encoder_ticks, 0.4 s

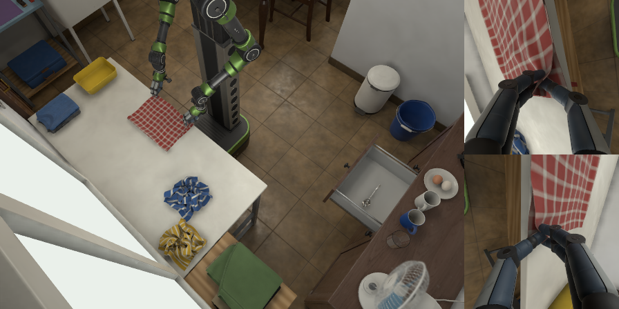R joints -25 -34 94 -1 -55 10, 275 -149 265, 68 19 -70, 68 19 71, 0, tips 0 -2 144, 12 4 147, -12 4 147. L joints -20 -32 93 1 -56 -7, 283 135 265, 63 -32 -71, -63 32 -71, 0, tips 0 4 144, 12 -3 147, -12 -3 147. Torso joints 843. Base. Camera 745 1002 1827, -29 -31 -91, -69 73 -3
1763,1664,3114,2038,1426,2161,0,0,-2,144,12,4,147,-12,4,147,1826,1682,3110,2057,1407,1964,0,0,4,144,12,-3,147,-12,-3,147,843,0,0,2048

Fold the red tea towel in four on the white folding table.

1763,1664,3110,2038,1430,2160,0,0,23,129,12,-18,135,-12,-17,135,1825,1683,3105,2057,1411,1965,0,0,-21,129,12,18,135,-12,19,135,843,0,0,2048
